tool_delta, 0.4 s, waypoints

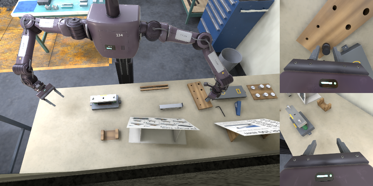R -558 903 423, 61 71 -36, -50 0 -86, 70. L 574 1017 507, 0 100 0, 59 0 81, 45. Base. Camera 1922, 1 88 48, 100 -2 0

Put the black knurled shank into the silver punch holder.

R500501500500500500500 L500499501500500501455 B500500500
